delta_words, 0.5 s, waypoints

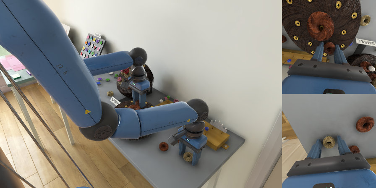R 171 606 489, 0 100 0, -64 0 77, 52. L -19 514 724, 0 100 0, -64 0 77, 36. Camera 620, -1 54 84, 100 2 0

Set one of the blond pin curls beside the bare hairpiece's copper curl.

R right 0 tipaway 0 close 21 L left 1 down 1 tipaway 0 open 13
